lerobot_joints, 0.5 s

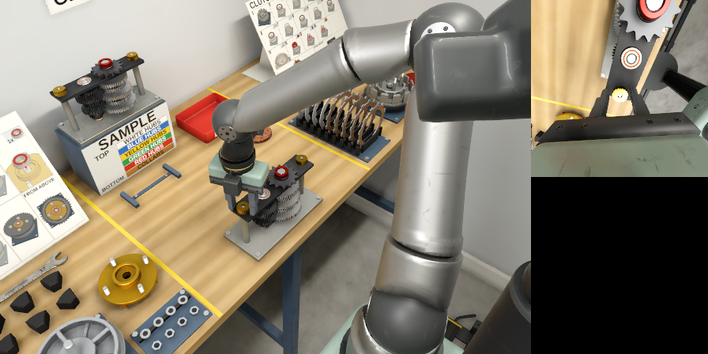R joints 69 30 75 123 -37 54 -85, 431 -52 132, 0 0 -100, -93 -37 0, 38. Torso joints 548. Base. Camera -32 361 816, 49 -52 -70, -75 -66 -3
{"j1.pos": 69.1, "j2.pos": 30.2, "j3.pos": 74.9, "j4.pos": 123.5, "j5.pos": -36.8, "j6.pos": 54.2, "j7.pos": -84.6, "grip.pos": 34, "t1.pos": 547.6, "forward.pos": 0.0, "left.pos": 0.0, "turn_left.pos": 0.0}

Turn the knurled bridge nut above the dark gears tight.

{"j1.pos": 73.0, "j2.pos": 43.2, "j3.pos": 86.2, "j4.pos": 123.6, "j5.pos": -49.8, "j6.pos": 63.8, "j7.pos": -131.2, "grip.pos": 34, "t1.pos": 547.0, "forward.pos": 0.0, "left.pos": 0.0, "turn_left.pos": 0.0}
